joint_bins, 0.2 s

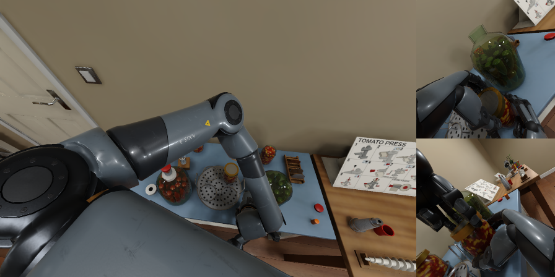R joints 14 14 -113 53 -45 -100 -127, 328 -72 59, 91 35 -22, 36 -93 0, 70, tips 17 5 124, 28 91 125, 6 91 125, -14 43 56. L joints 87 -2 -121 93 -137 71 -38, 337 -67 123, 1 0 -100, -100 -7 -1, 65, tips 21 -3 124, 27 -86 125, 6 -83 125, -14 -43 57. Torso joints 848. Base. Head 25 53. Camera 117 32 834, 55 25 -80, 42 -91 0

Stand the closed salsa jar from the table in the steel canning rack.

128 128 128 128 128 128 128 147 128 128 128 128 128 128 128 128 128 128 128 128 131 129 125 132 123 122 124 132 127 128 128 128 128 128 128 127 128 128 128 128 128 128 128 128 128 128
